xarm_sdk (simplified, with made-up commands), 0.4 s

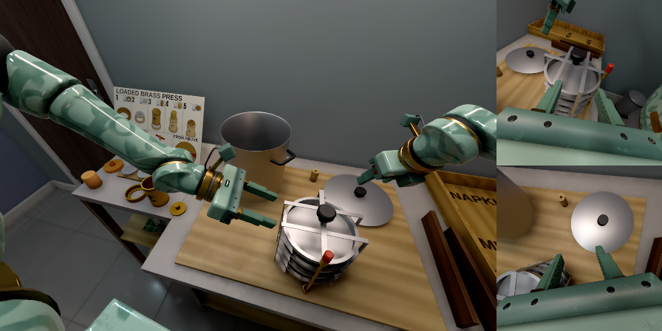R 571 -138 1046, 36 20 -91, 47 -88 -1, 56. L 376 78 1061, 21 -89 -40, -97 -24 1, 58. Base. Camera 133 31 1411, 68 27 -68, 37 -93 0
right.set_servo_cartesian([570.5, -138.4, 1045.9, -179.7, -24.4, 28.0])
right.set_gripper_position(432)
left.set_servo_cartesian([376.4, 78.3, 1060.6, 177.9, -66.1, -74.4])
left.set_gripper_position(444)
base.move(0.0, 0.0, 0.0)

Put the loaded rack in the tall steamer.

right.set_servo_cartesian([629.3, -177.1, 973.3, -180.3, -41.6, 30.1])
left.set_servo_cartesian([382.8, 118.3, 1079.5, 179.2, -57.8, -67.1])
